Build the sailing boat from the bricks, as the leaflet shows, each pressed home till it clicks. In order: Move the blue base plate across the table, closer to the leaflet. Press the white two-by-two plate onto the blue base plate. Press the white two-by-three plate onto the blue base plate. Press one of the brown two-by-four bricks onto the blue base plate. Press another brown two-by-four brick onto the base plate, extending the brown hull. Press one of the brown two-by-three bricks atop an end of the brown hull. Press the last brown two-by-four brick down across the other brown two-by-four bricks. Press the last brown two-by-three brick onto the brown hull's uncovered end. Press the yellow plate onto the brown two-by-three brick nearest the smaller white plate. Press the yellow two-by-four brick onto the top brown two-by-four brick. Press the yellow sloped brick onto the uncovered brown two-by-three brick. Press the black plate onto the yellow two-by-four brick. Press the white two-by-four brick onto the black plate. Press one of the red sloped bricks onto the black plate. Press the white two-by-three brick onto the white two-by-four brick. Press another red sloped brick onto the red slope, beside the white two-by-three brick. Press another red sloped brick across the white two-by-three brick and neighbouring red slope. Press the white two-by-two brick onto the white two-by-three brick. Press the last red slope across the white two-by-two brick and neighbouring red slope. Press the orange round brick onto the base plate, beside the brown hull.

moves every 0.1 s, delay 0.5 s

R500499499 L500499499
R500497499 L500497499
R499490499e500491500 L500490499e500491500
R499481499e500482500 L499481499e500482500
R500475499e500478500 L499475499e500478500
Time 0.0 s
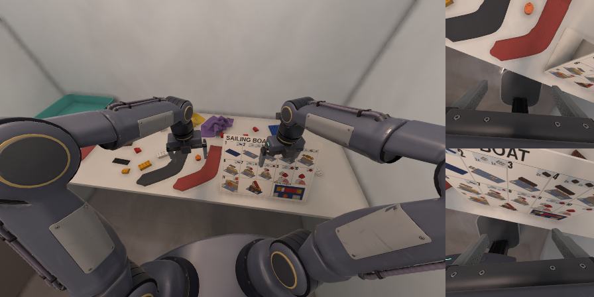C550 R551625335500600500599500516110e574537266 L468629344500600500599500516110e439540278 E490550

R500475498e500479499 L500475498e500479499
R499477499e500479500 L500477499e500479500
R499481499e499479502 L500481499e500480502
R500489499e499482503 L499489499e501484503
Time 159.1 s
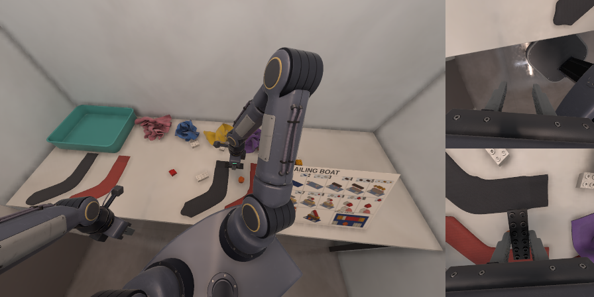C555 R521679349500600500513500599031e543547326 L415657272500600500594500465044e420534227 E467555

R553499509
R553500509
R553502509
R552504508
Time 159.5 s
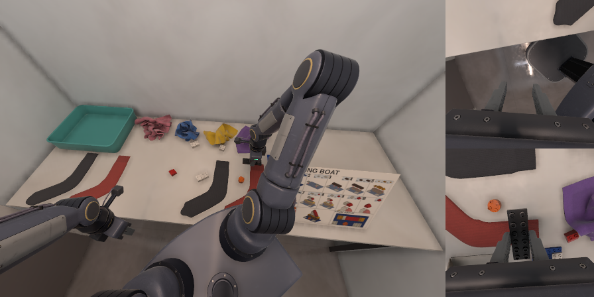C555 R544678353500600500512500599031e556548322 L415657272500600500594500465044e420534227 E467555

R548506508501499500500
R541508507
R531510505
R520512502500500499500
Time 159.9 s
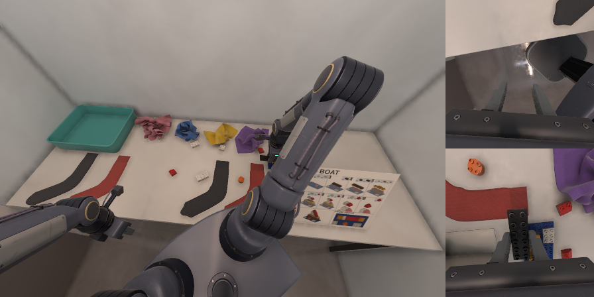C555 R567678358500600499511501599031e566551320 L415657272500600500594500465044e420534227 E467555

R510510501
R504504500
hold
hold
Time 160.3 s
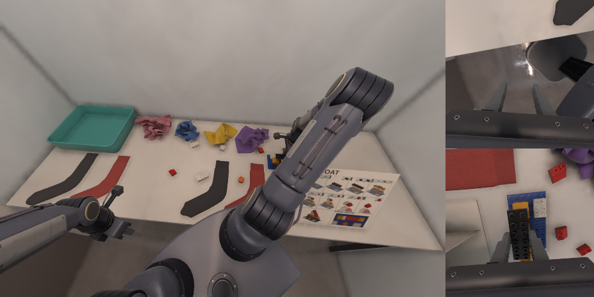C555 R586681361499600500510500599031e574557321 L415657272500600500594500465044e420534227 E467555

hold
hold
R499499499
R498499498
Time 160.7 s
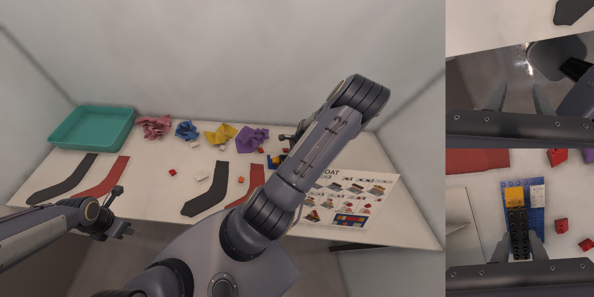C555 R591685362500600500510500599031e575560323 L415657272500600500594500465044e420534227 E467555

hold
R499499499
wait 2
R500502498
R500505498500499500500
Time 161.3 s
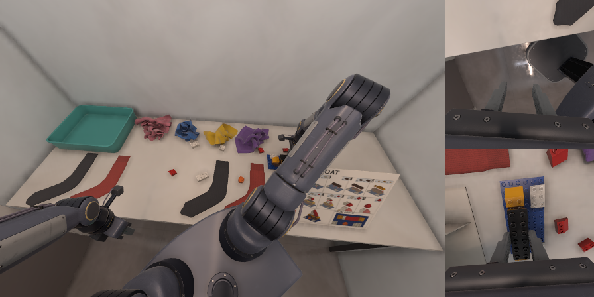C555 R590685362500600500510500599031e575560323 L415657272500600500594500465044e420534227 E467555

R500505498
R499503499
R499502498
R499503497
R499508497
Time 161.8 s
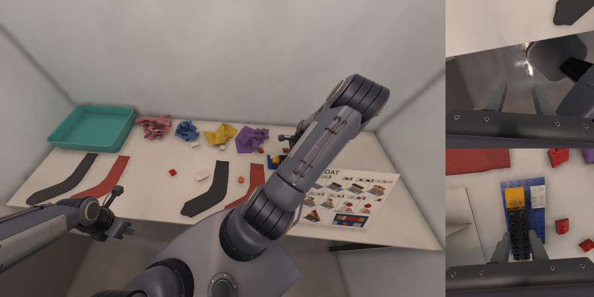C555 R590686362500600500510500600031e576561323 L415657272500600500594500465044e420534227 E467555

R499513497
R499512498
R499508498
R499503498
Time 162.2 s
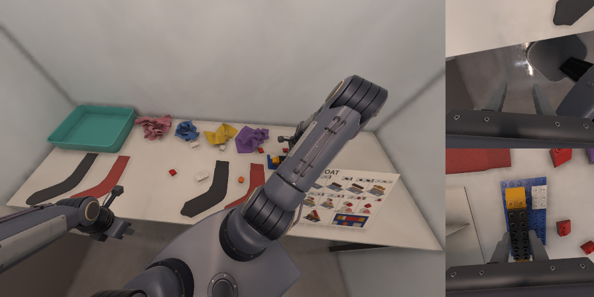C555 R590687362500600500510500600031e576561324 L415657272500600500594500465044e420534228 E467555

R500499499
R500498499
hold
R499498498
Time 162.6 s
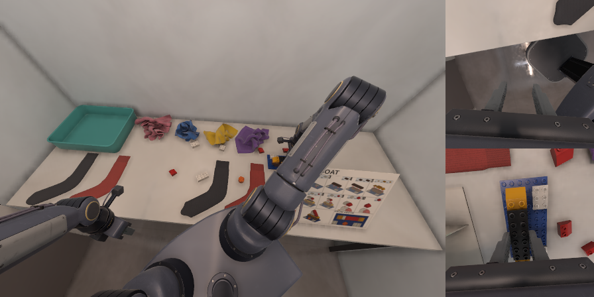C555 R590688362501600500510500600031e577562325 L415657272500600500594500465044e420534228 E467555

hold
hold
hold
R500498499500500500515
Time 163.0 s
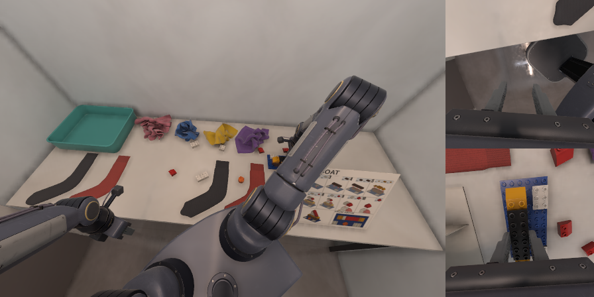C555 R590688361500600500510500600031e576562324 L415657272500600500594500465044e420534227 E467555

hold
hold
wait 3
R500497499
R500491499
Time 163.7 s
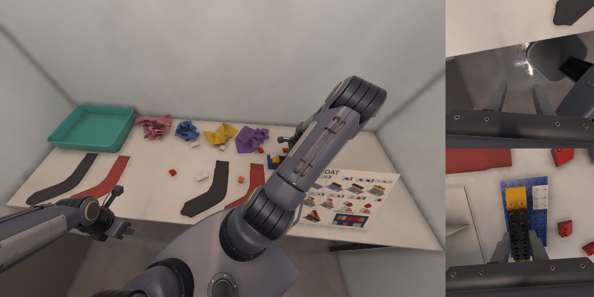C555 R590688361500600499510501600032e576562324 L415657272500600500594500465044e420534227 E467555

R495485498
R485479496501498500500
R472477495501496500500
R459482493500494500500
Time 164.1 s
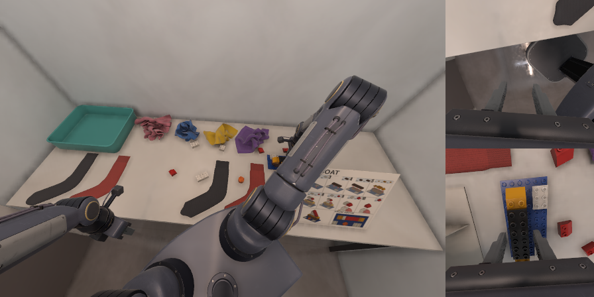C555 R590687361500600499510501600046e576561324 L415657272500600500594500465044e420534227 E467555

R450489491500493500500
R448494491500493500500
R447496490500493500500
R448499490500493500500
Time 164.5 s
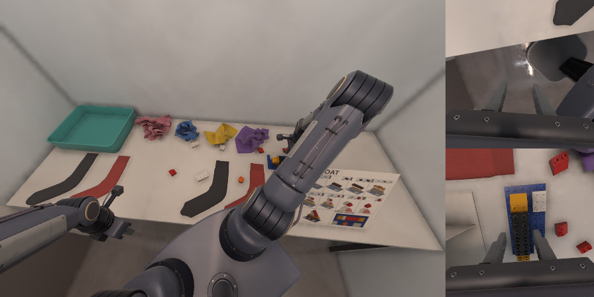C555 R584680361500600500507500600046e571555320 L415657272500600500594500465044e420534227 E467555

R448500491500493501500
R448501491500493501500
R446502490500493500500
R448503491500493500500
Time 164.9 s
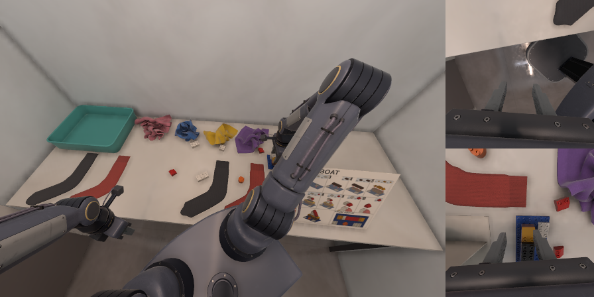C555 R562676357501600500496500600046e563549319 L415657272500600500594500465044e420534227 E467555

R448504491500493501500
R448505490500493501500
R448505490500492500500
R447506491500492500500
